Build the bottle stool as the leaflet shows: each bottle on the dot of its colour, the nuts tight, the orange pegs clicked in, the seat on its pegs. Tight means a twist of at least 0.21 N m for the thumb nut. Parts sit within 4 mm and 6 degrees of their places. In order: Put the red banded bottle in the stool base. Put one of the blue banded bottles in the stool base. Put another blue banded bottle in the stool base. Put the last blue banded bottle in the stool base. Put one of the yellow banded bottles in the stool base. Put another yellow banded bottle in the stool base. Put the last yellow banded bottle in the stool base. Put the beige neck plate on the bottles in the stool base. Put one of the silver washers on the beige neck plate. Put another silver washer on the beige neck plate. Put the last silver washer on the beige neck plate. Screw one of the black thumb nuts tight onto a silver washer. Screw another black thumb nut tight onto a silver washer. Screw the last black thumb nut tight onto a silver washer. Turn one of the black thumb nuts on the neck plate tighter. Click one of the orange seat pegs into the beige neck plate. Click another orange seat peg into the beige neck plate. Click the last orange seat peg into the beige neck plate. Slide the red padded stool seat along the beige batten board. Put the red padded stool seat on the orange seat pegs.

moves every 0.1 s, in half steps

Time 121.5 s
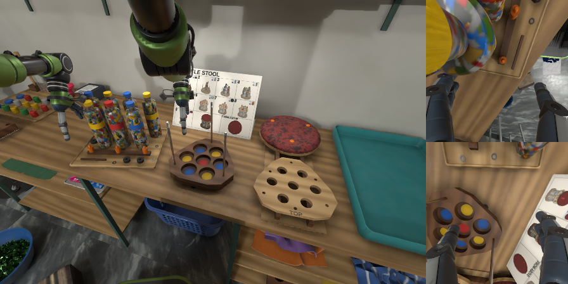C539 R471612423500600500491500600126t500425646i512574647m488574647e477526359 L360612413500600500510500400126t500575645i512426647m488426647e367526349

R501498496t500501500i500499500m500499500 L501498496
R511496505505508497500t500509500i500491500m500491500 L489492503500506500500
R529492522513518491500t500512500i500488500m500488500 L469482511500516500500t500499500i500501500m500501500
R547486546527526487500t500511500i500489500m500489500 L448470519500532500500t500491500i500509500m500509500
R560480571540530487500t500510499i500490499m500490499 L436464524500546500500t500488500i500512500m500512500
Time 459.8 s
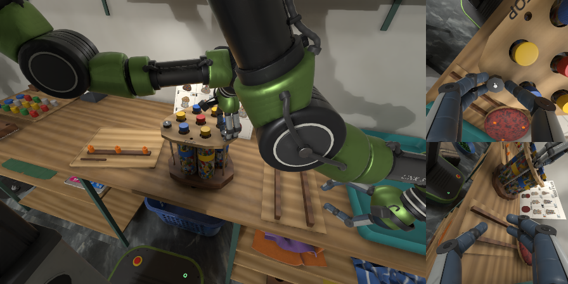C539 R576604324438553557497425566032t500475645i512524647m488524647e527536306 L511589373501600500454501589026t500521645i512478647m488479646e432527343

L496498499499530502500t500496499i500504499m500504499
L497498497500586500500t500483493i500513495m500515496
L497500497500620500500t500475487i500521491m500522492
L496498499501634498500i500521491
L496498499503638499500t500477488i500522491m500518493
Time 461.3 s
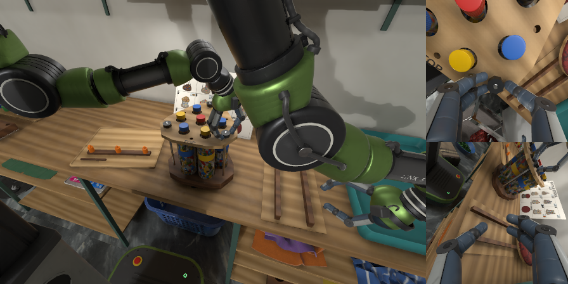C539 R576604324438553557497425566032t500475645i512524647m488524647e527536306 L511589373500600500590500543027t500522644i512476646m488479646e411539343

L497498497500492500500
L497500497500454500500
L498500499500410500500
L498500499500380500500
L498498499500368500500
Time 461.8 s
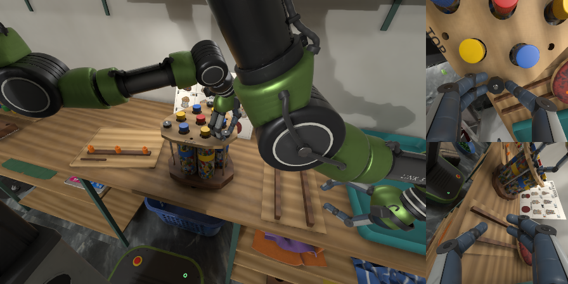C539 R576604324438553557497425566032t500475645i512524647m488524647e527536306 L511589373500600499564501577028t500522644i512476646m488478645e415538342

L498498499502364501500t500501500m500499501
L497496501502362501500
L498496499502362501500t500502501m500499501
L496496499501370503500t500498501i500504500m500502501
L496496499501408503500m500503501
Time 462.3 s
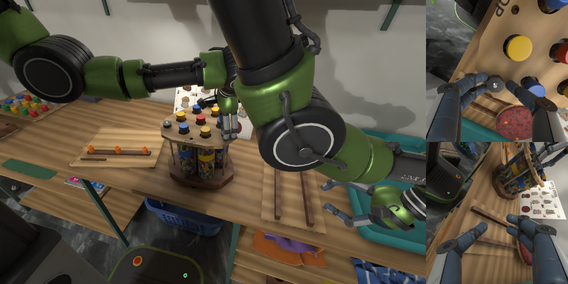C539 R576604324438553557497425566032t500475645i512524647m488524647e527536306 L511590373501600499467501594029t500523645i512477646m488477646e430529343

L496496501501460503500t500496500i500505500m500504500
L496498499500530500500t500498499i500502499m500502499
L496498499500586500500t500489496i500510497m500508497
L496498499500620500500t500480491i500517493m500515494
L496498499502634501500t500476488i500522492m500518493
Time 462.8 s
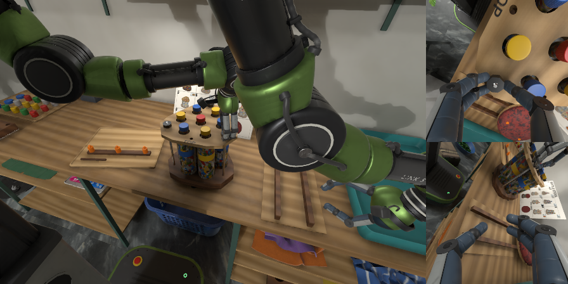C539 R576604324438553558497425566032t500475645i512524647m488524647e527536306 L511589373500600499488501599019t500518644i512480646m488482645e427531342

L498498499503636499500t500476488i500521492m500518493
L496496499503638499500t500476488i500522491m500519492
L496496499501638496500t500477489i500521492
L496496499501630496500t500482492i500516494m500514495
L496496501501592496500t500494498i500505499m500505499
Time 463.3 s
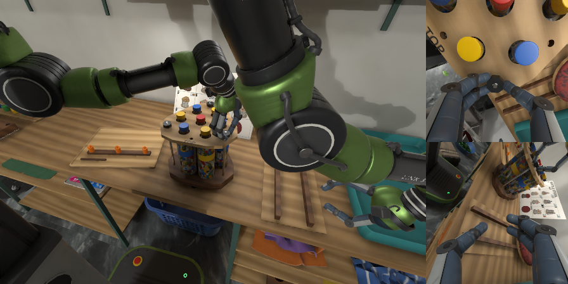C539 R576604324438553558497425566032t500475645i512524647m488524647e527536306 L511590372499600499579501561018t500517643i512481646m488483645e413538343

L496496501501540496500t500501500i500499500m500499500
L495496503501472498500t500502500i500498500m500498500
L495498503500416500500t500502500i500497500m500497500
L495498503500380500500i500497500m500497500
L497498501500366500500i500498500
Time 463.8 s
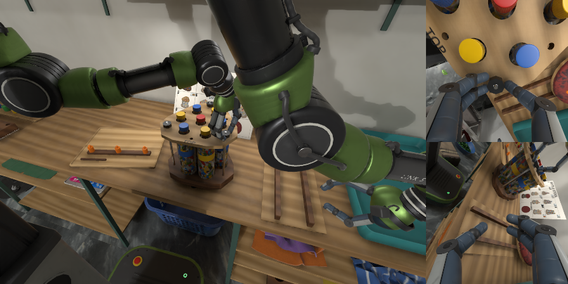C539 R576604324438553557497425566032t500475645i512524647m488524647e527536306 L511589373500600499564501577026t500521644i512478646m488479646e415538342

L498498499503364499500t500500499
L498496499502362501500m500500499
L499496497502362501500m500501499
L496496499501370503500t500500502i500503500m500502501
L496496499501408503500i500504500
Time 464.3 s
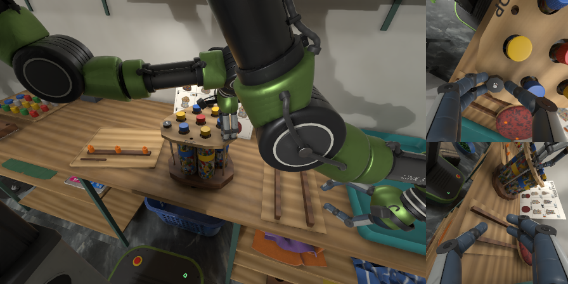C539 R576604324438553558497425566032t500475645i512524647m488524647e527536306 L511590373501600499467501594026t500521644i512477646m488478645e430529343

L496496499501460503500t500499502m500502501
L496498499500530500500t500501500i500499500m500499500
L498498499500586500500t500493497i500506498m500505498
L498498499500622500500t500483492i500514495m500513495
L499498497500634500500t500473486i500523491m500522491
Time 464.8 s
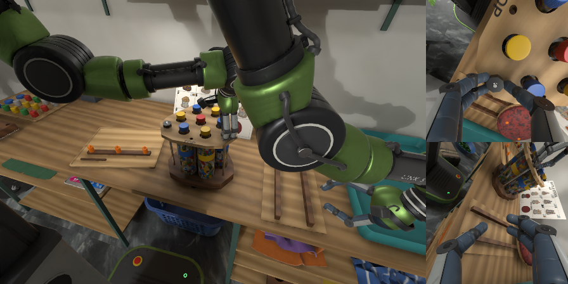C539 R576604324438553558497425566032t500475645i512524647m488524647e527536306 L511589373500600499488501599021t500518644i512480646m488481646e427531342

L499498497503638499500t500472485i500524490m500524490
L496496499503638499500i500524490
L496496499503638497500t500473486
L496496499501630496500t500479490i500518493m500517493
L496496501501592496500t500492497i500506498m500506498
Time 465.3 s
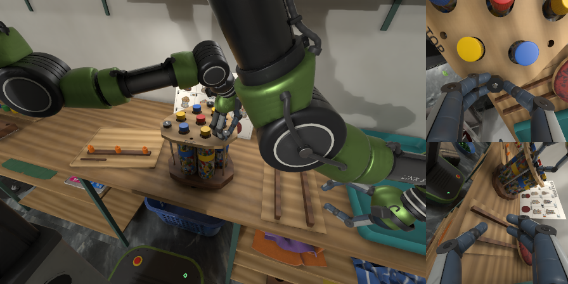C539 R576604324438553558497425566032t500475645i512524647m488524647e527536306 L511590372499600499579501561018t500517643i512482645m488482645e413538343

L496496501501548496500t500501500i500499500m500499500
Lt500502500i500498500m500498500
Lt500502500i500497500m500497500
hold
hold
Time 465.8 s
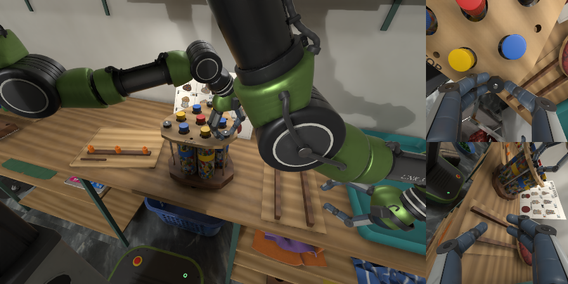C539 R576604324438553557497425566032t500475645i512524647m488524647e527536306 L511589373500600500590500544025t500520643i512478646m488478646e411539343

hold
L496498499500456500500m500501500
L496498499500410500500
L498496499500376500500
L498496499500366500500
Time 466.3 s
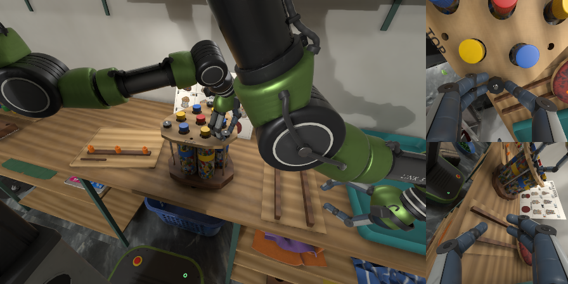C539 R576604324438553557497425566032t500475645i512524647m488524647e527536306 L511589373500600499564501577026t500521643i512478646m488478646e415538342

L497496501502362501500
L497498501502362501500t500499500
L498498499502362501500
L496498499502370501500t500500502i500498501m500502501
L496496499501410503500t500500502m500503501
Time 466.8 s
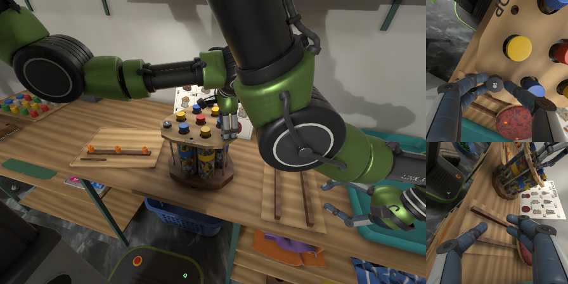C539 R576604324438553557497425566032t500475645i512524647m488524647e527536306 L511589373501600499467501594026t500521644i512477646m488478646e430529343

L496496499501460503500t500499502
L496498499499530502500t500495499i500506499m500505499
L496498499500586500500t500482492i500516495m500514495
L496498499500620500500t500475487i500523492m500520491
L496496499500634500500i500520492m500519492
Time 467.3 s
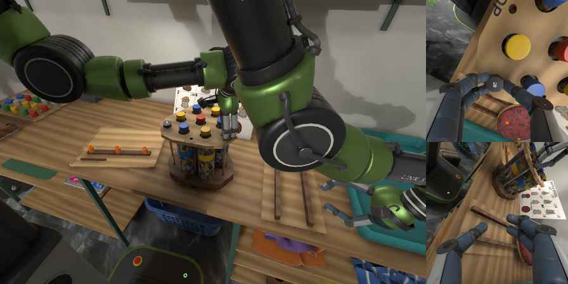C539 R576604324438553558497425566032t500475645i512524647m488524647e527536306 L511590373500600499488501599019t500517644i512479646m488482646e427531342

L496496499503638499500t500478489i500520493m500519492
L494496498503638499500t500479490m500518493
L494496498503638497500i500519493
L494496500501630496500t500484493i500514495m500514495
L495494503501592496500t500494498i500504499m500504499
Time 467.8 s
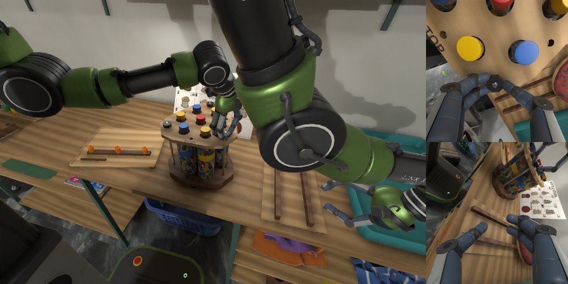C539 R576604324438553558497425566032t500475645i512524647m488524647e527536306 L512590372499600499579501561018t500517644i512480646m488483646e413538343

L495494503501542496500t500501500i500499500m500499500
L494496505501472498500t500501500i500497500m500498500
L494496505500416500500t500502500i500496500m500497500
L495498503500380500500t500502500m500497500
L497498501502366501500t500501499i500499500m500498499
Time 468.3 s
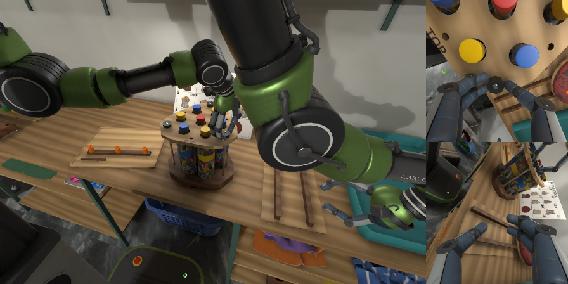C539 R576604324438553557497425566032t500475645i512524647m488524647e527536306 L511589373500600499564501577026t500521644i512476646m488478646e415538342

L498498499503364499500
L498496499502364501500
L498496499502364501500
L496496499501370503500t500500502i500503501m500502501
L496496499501408503500t500499502i500504500m500502501
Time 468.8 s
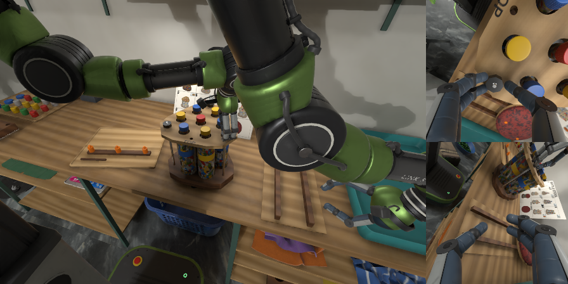C539 R576604324438553558497425566032t500475645i512524647m488524647e527536306 L511589373501600499468501595027t500521644i512477646m488477646e430529343

L496496499501460503500m500503501
L496498499500530500500t500500501i500501500m500501501
L499498497500586500500t500494497i500507498m500505498
L498498499500620500500t500483493i500515495m500513495
L498498499500634500500t500476488i500521492m500519492
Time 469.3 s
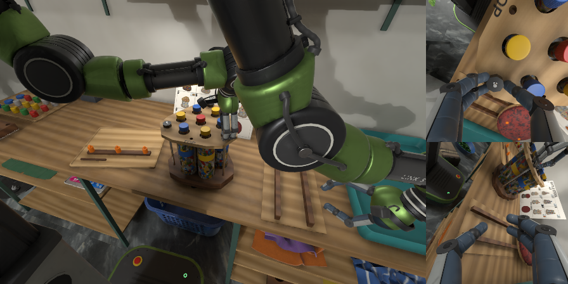C539 R576604324438553558497425566032t500475645i512524647m488524647e527536306 L511589373500600499488501599021t500518644i512480646m488480646e427531342

L496498499501638498500
L496496499503638499500t500477489i500521492m500520493
L496496499503638497500t500477489m500520492
L496496499503630497500t500482492i500516494m500516494
L496496501501592496500t500494498i500505499m500505499
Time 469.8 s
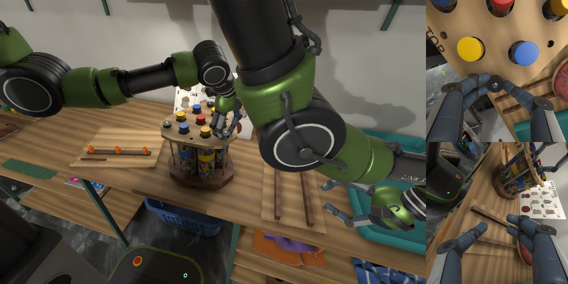C539 R576604324438553558497425566032t500475645i512524647m488524647e527536306 L511590372499600499579501562019t500517644i512481646m488481646e413538343

L495496503501550496500t500501500i500499500m500499500
Lt500502500i500497500m500497500
Lt500502500i500496500m500496500
hold
L499498497
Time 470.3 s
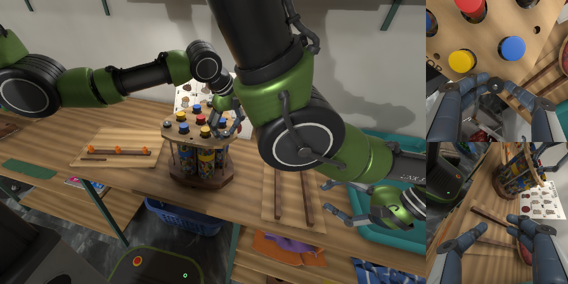C539 R576604324438553557497425566032t500475645i512524647m488524647e527536306 L511589373500600500590500543026t500521644i512478646m488477646e411539343

Lt500502500
Lt500503501i500499500m500499500
Lt500504501i500498500
L496498499500476500500
L497500497500432500500
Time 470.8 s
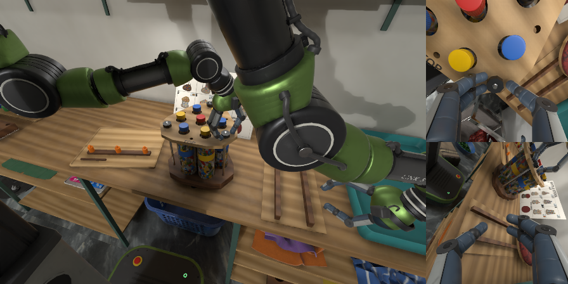C539 R576604324438553558497425566032t500475645i512524647m488524647e527536306 L511589373500600500589500546032t500524645i512476646m488476646e411539343

L497498497500392500500t500502500m500499500
L499498497500372500500
L498496499502364501500
L498498499502362501500
L498496499502362501500
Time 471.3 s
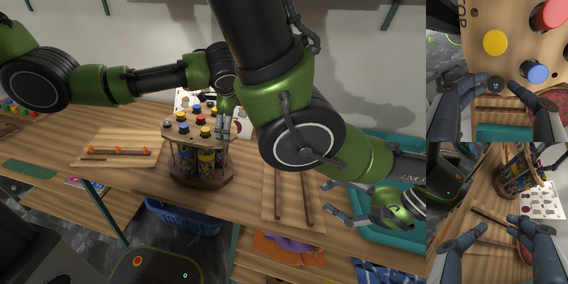C539 R576604324438553558497425566032t500475645i512524647m488524647e527536306 L511589373500600499518501598034t500526645i512475646m488475646e422534342

L496496499502362501500
L496496501501388503500t500496500i500504500m500504500
L494496498501432503500
L496498499499496502500i500504500m500504500
L497498497500560500500t500496500i500504500m500504500
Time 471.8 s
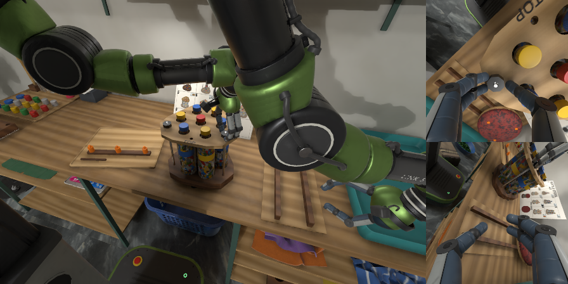C539 R576604324438553557497425566032t500475645i512524647m488524647e527536306 L511589373501600500452500588027t500523645i512478646m488478646e433527343

L497498497500606500500t500500501i500500501m500500501
L496498499502628501500t500492497i500506498m500506498
L498498499503634499500t500479491i500517494m500516494
L500498500503636499500t500469484i500526489m500525489
L501498498501636498500t500472486i500522491m500522491
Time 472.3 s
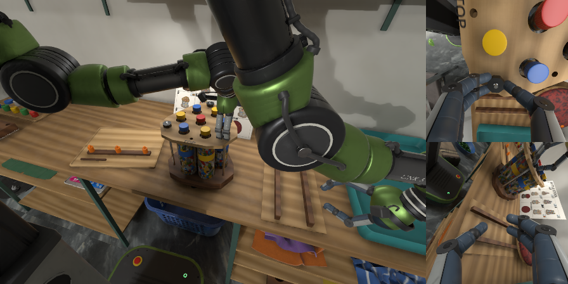C539 R576604324438553558497425566032t500475645i512524647m488524647e527536306 L511589373499600499539501592018t500518644i512483645m488483645e419536342

L499496497501638496500t500474488i500520492m500521492
L499496497501612496500t500487495i500510497m500511497
L498496499501568496500t500501500i500500501m500499500
L498496499501506496500t500502500i500499500m500499500
L498498499499440497500t500503500i500498500m500498500
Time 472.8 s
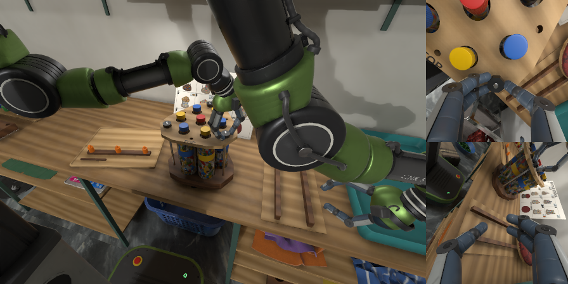C539 R576604324438553558497425566032t500475645i512524647m488524647e527536306 L511589372500600500588500547022t500520644i512481646m488481646e412539343

L498498499498394499500t500502499i500497499m500497499
L498498499500372500500t500502500
L497498501502364501500m500498500
L498498499502362501500
L496496499502362501500i500499500
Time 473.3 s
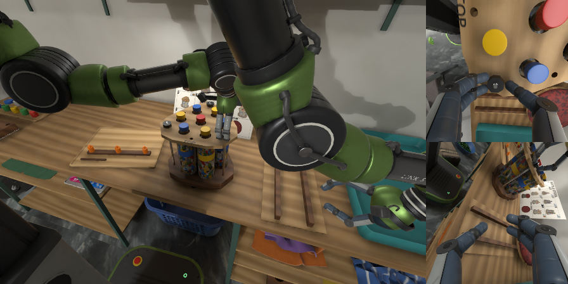C539 R576604324438553557497425566032t500475645i512524647m488524647e527536306 L511590373500600499518501598027t500523644i512478646m488478646e422534342

L496496499502362501500i500499500
L494496500501388503500t500498501i500503501m500503501
L496496501501432503500i500503501
L496498499499494502500t500498501m500504501
L498498499500560500500t500499500m500501500
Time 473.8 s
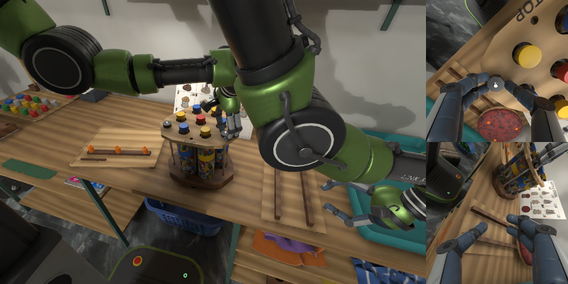C539 R576604324438553557497425566032t500475645i512524647m488524647e527536306 L511589373501600500452500588024t500521645i512479647m488480647e433527343

L496498499500606500500t500490496i500509497m500508497
L496498499502628501500t500481492i500516494m500514494
L497498497503636499500t500479490i500518493m500517493
L497498497503638499500
L497496497501638498500t500478490i500519493m500518493
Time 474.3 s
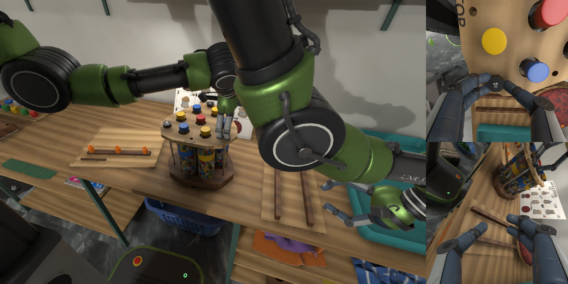C539 R576604324438553558497425566032t500475645i512524647m488524647e527536306 L511590372499600499539501592019t500518643i512482646m488483646e419536342

L496496499501636498500t500477490m500519493
L498496499501612496500t500488496i500510497m500509497
L497496501502570494500t500500499i500499500m500499500
L497496501t500502500i500498500m500498500
L497496501t500503500i500497500m500498500
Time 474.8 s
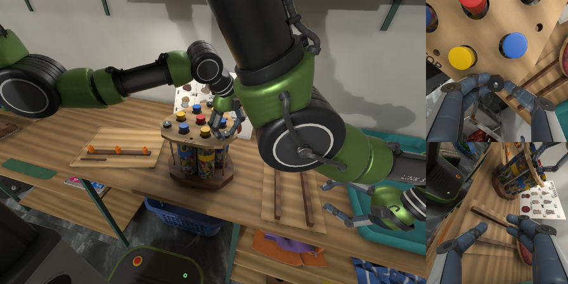C539 R576604324438553558497425566032t500475645i512524647m488524647e527536306 L511589372500600500590500544022t500520644i512480646m488481646e411539343

Lt500503500i500497500m500498500
Lt500502500
Lt500500499m500499499
Lt500499500
L496500499500476500500
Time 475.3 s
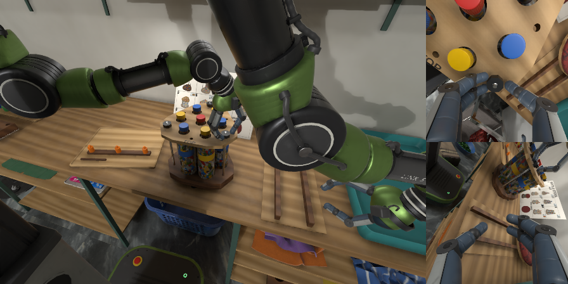C539 R576604324438553557497425566032t500475645i512524647m488524647e527536306 L511589373501600500590499543027t500522643i512477646m488478646e411539343

L494500500499432502500
L496500501499392502500
L498498499500372500500m500501500
L498498499502364501500
L498496499502362501500
